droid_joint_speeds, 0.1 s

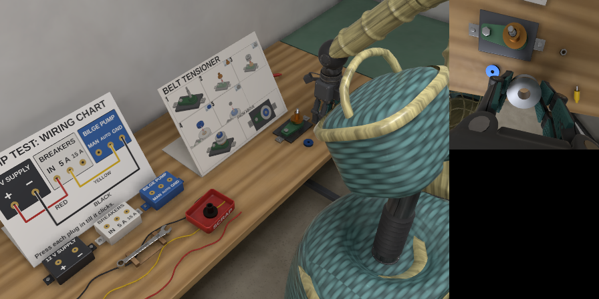R joints 160 33 -13 117 -40 -40 4, 586 -494 919, 0 1 -100, 4 -100 -1, 53. Torso joints 557. Base. Camera -140 439 1874, 59 -43 -69, -63 -78 -6

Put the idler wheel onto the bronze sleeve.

[0.00, -0.08, 0.26, -0.22, 0.17, -0.30, 0.02, 0.62, 0.011, 0.000, 0.000, 0.00]
